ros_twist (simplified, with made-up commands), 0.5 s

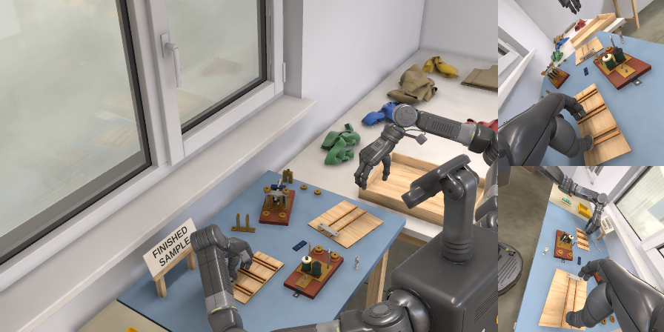R 448 -266 190, 0 0 -100, 26 96 0, 69, tips 15 5 125, 24 88 125, 6 89 125, -10 40 66, -22 39 59. L 547 209 59, 1 -4 -100, -27 96 -4, 37, tips 15 -21 124, 24 -73 125, 7 -73 126, -10 -40 66, -21 -40 59. Base. Camera -361 931 1167, 64 -54 -54, -67 -75 -4

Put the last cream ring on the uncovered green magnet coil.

right_twist: {linear: {x: 0.000, y: 0.001, z: 0.000}, angular: {x: 0.00, y: 0.00, z: 0.00}}
right_gripper: {position: 0.069}
right_thumb: {thumb_x: 0.000, thumb_y: 0.000, thumb_z: 0.000}
right_index: {index_x: 0.000, index_y: 0.000, index_z: 0.000}
right_middle: {middle_x: 0.000, middle_y: 0.000, middle_z: 0.000}
right_ring: {ring_x: 0.000, ring_y: 0.000, ring_z: 0.000}
right_little: {little_x: 0.000, little_y: 0.000, little_z: 0.000}
left_twist: {linear: {x: 0.023, y: 0.036, z: -0.016}, angular: {x: 0.00, y: 0.01, z: 0.07}}
left_gripper: {position: 0.037}
left_thumb: {thumb_x: 0.000, thumb_y: 0.000, thumb_z: 0.000}
left_index: {index_x: 0.000, index_y: 0.000, index_z: 0.000}
left_middle: {middle_x: 0.000, middle_y: 0.000, middle_z: 0.000}
left_ring: {ring_x: 0.000, ring_y: 0.000, ring_z: 0.000}
left_little: {little_x: 0.000, little_y: 0.000, little_z: 0.000}
cmd_vel: {linear: {x: 0.000, y: 0.000}, angular: {z: 0.000}}
